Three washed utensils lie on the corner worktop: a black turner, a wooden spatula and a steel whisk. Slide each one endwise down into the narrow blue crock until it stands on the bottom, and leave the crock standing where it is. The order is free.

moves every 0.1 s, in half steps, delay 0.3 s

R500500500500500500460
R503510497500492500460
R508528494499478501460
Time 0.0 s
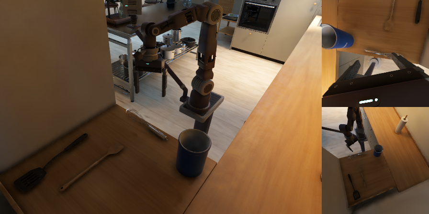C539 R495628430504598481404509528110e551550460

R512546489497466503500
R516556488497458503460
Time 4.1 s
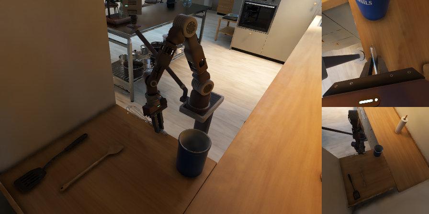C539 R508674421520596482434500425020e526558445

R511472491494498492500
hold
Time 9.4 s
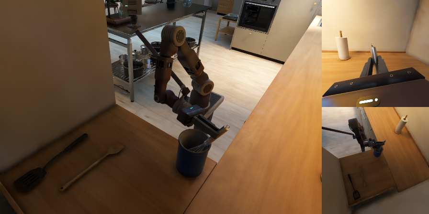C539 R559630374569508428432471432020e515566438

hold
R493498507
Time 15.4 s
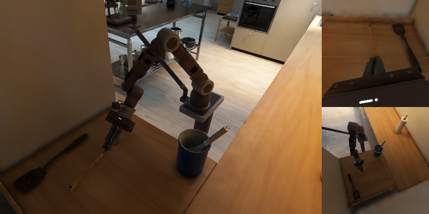C539 R453667385458570442411481541010e511570437

R508486500505490507500
R503494500
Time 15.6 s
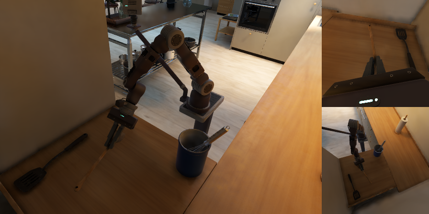C539 R455663384459570442409473532010e514567438

hold
hold
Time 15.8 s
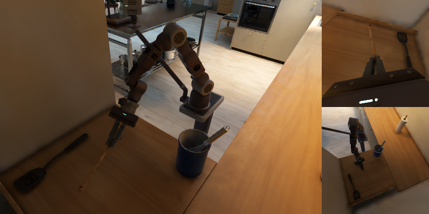C539 R457661384459570441409470527010e516565439

R503498500500498500500
R514482499503488508500
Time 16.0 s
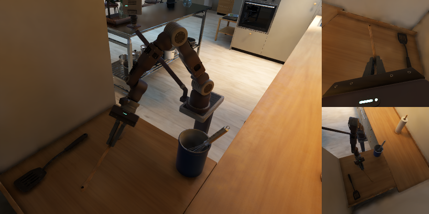C539 R457660384459570441409469526010e517565439

R528462498509476516500
R541448496514468523500
R548440495516462527500
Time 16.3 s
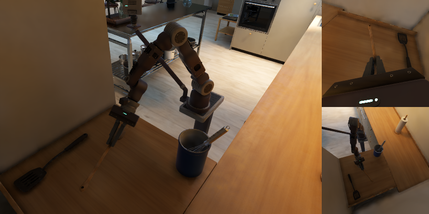C539 R457660384460570441408469526010e517565439

R552436493516458530500
R552434493516458530500
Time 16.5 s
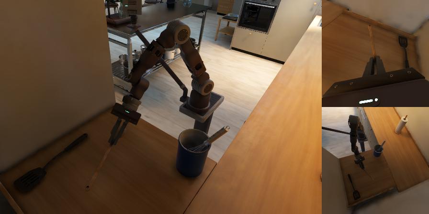C539 R459658384460569440409464520010e521562440

R551434494516458530500
R551434494514458532500
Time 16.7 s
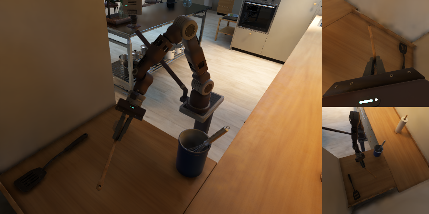C539 R465650383462569438412453502010e528558443

R554434494514458532500
R554432494514458532500
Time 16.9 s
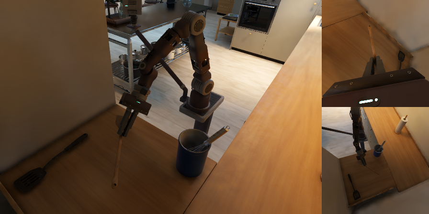C539 R470644383463568437417445489010e535555445

R552432493513460533500
R552434493513460533500
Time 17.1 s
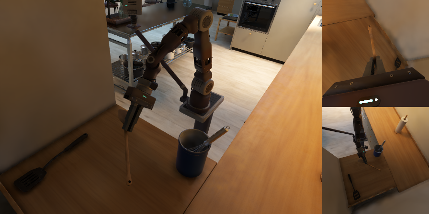C539 R477635382466568435430435469010e542553449

R552434493513458533500
R551434494510458533500
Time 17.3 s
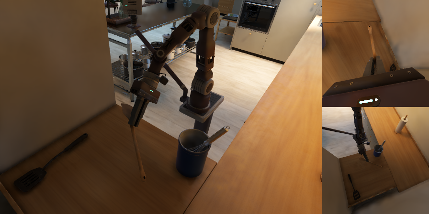C539 R482628382468568434444430455010e548551454

R554436494510458533500
R554438494510460533500
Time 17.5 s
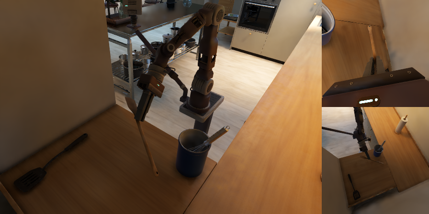C539 R488621381469567433461427444010e554550459

R551440494510460533500
R552444493509460535500
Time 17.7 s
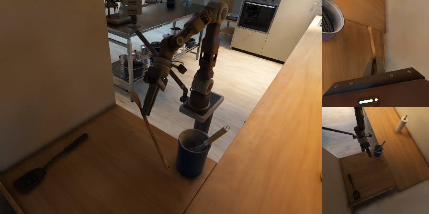C539 R494613381472567431480426436010e558549463

R552448493509460535500
R552452496509458535500
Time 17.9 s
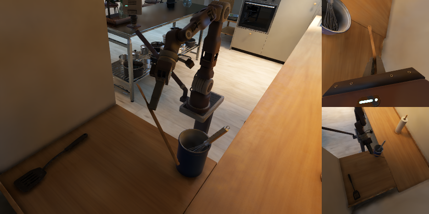C539 R500607380474566430500427431010e562550468

R551458494509458535500
R552462493508460536500
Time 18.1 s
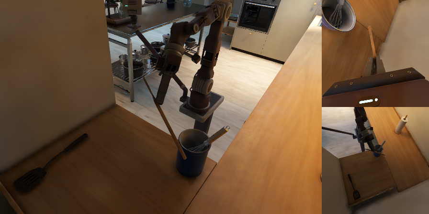C539 R505601379476566429520431430010e564550471

R551470494506460535500
R549476496508460534500
